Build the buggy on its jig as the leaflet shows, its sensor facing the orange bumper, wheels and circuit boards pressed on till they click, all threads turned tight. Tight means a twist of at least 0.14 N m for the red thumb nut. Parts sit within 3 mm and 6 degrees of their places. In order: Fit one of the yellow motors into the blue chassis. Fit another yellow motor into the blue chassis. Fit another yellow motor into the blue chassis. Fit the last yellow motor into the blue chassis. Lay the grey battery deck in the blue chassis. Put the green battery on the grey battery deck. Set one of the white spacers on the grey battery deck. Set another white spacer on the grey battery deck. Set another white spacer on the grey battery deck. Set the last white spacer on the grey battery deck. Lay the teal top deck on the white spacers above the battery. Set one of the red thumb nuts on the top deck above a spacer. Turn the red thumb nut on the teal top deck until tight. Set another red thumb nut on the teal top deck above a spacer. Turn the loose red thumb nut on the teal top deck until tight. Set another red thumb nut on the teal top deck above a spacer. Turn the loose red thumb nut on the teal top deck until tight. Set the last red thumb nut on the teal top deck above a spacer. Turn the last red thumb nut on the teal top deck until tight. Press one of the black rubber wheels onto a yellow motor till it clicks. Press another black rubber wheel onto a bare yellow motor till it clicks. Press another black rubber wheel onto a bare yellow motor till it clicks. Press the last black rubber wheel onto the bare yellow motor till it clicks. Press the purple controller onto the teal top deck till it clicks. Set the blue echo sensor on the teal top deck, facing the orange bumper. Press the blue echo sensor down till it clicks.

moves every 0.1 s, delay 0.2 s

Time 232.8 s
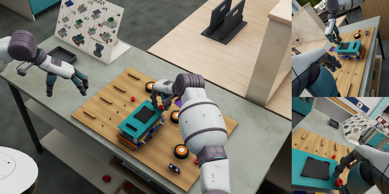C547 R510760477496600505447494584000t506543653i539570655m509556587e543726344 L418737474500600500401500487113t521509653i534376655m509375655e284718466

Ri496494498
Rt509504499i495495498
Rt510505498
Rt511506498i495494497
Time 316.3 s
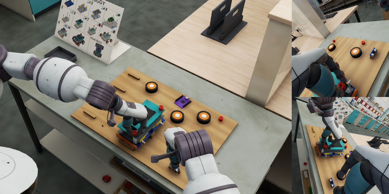C547 R517735396500600499489501599013t521534653i523581655m508554593e545717266 L485761443497600498408496460000t511459654i534433656m509444587e356706482

Lt495499499i505499499
Lt499502500i502496500
Lt505507500i496492500
Lt512509500i489491500
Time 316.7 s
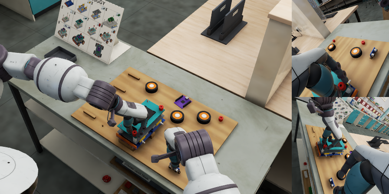C547 R517735396500600499489501599013t521534653i523581655m508554593e545717266 L485761443497600498408496460000t505457654i539434655m509444587e356706482

Lt515508500i486493500
Lt511503500i490498500
Lt507496499i496505499
Lt503489498i500511498
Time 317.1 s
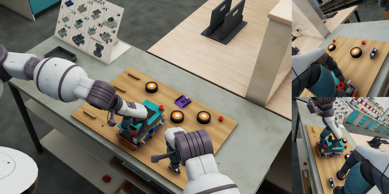C547 R517735396500600499489501599013t521534653i523581655m508554593e545717266 L485761443497600498408496460011t519466654i526425655m509444587e356706482

Lt502486497i502513497
Lt499488497i502512497
Lt498488498
Lt497487498i503512497
